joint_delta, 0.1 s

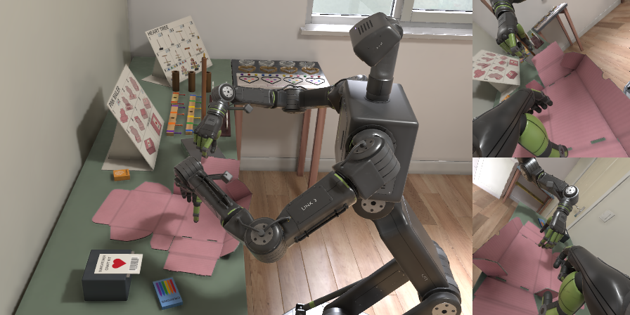R joints 53 46 -47 93 97 -67 -47, 503 -150 929, 9 19 -98, 19 96 20, 30, tips 16 15 107, 16 77 108, 6 44 73, -10 40 64, -22 40 58. L joints 53 28 -52 86 80 -74 -40, 501 62 866, 0 -1 -100, -13 99 -1, 80, tips 15 1 124, 21 -94 125, 4 -95 125, -12 -93 122, -27 -93 108. Torso joints 409. Base. Camera 263 1307 1755, 9 -87 -49, -99 -12 4

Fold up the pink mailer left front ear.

R526453475496462496571499t501501500i500500500m500500501r500500501l501500501 L469575533615486518605499t500500500i500500500m500501500r500499500l500497498 B500500500
